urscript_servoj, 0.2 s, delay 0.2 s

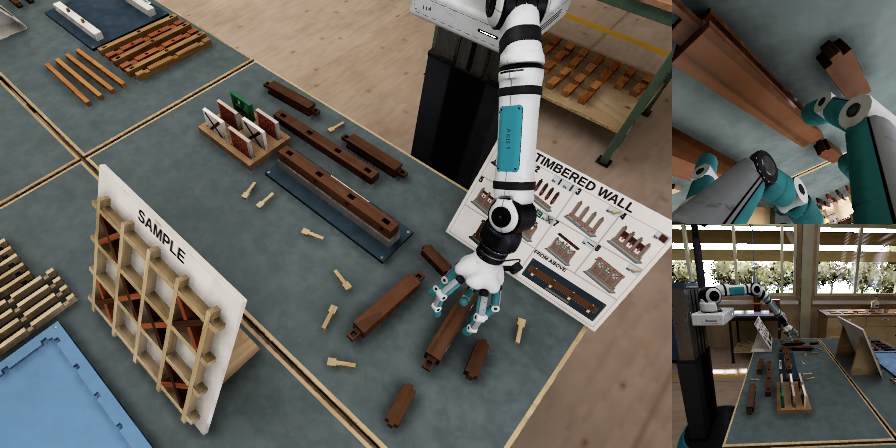R joints -42 78 57 -38 27 67, 672 462 83, 47 5 -88, 88 11 47, 81, tips 0 28 99, 35 -11 147, 35 47 146, -35 48 146, -71 -23 154. Torso joints 863. Base. Camera 1174 564 1007, -43 -41 -81, -68 73 -1
servoj([-0.7365, 1.3586, 1.0003, -0.6669, 0.4636, 1.1697])
rq_move(124)
set_thumb([0.000, 0.028, 0.099])
set_index([0.035, -0.011, 0.147])
set_middle([0.035, 0.047, 0.146])
set_ring([-0.035, 0.048, 0.146])
set_little([-0.071, -0.023, 0.154])
set_torso([0.863])
set_base([0.000, 0.000, 0.0000])

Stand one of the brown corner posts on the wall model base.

servoj([-0.7380, 1.3644, 0.9990, -0.6780, 0.4582, 1.1770])
rq_move(123)
set_index([0.035, -0.012, 0.147])
set_middle([0.035, 0.048, 0.146])
set_little([-0.074, -0.024, 0.153])
set_base([0.000, 0.000, -0.0001])
